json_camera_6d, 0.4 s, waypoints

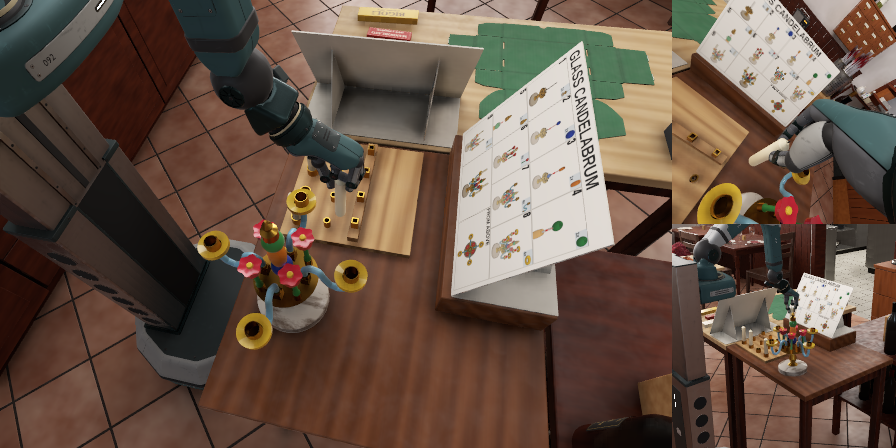R 6 -66 656, 4 51 86, 97 19 -16, 6, tips 16 33 124, 16 64 125, 6 44 63. Base. Camera 799, -5 -52 -86
{"arm": {"position": [0.006, -0.066, 0.656], "rotation": [0.246, -0.839, 0.486, 0.969, 0.193, -0.157], "gripper": 0.006, "thumb": [0.016, 0.033, 0.124], "index": [0.016, 0.064, 0.125], "middle": [0.006, 0.044, 0.063]}, "base": [0.000, 0.000, 0.000]}

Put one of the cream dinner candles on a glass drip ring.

{"arm": {"position": [0.021, 0.003, 0.584], "rotation": [0.405, -0.793, 0.454, 0.913, 0.331, -0.237], "gripper": 0.000, "thumb": [0.016, 0.042, 0.122], "index": [0.017, 0.055, 0.123], "middle": [0.006, 0.045, 0.063]}, "base": [0.000, 0.000, 0.000]}
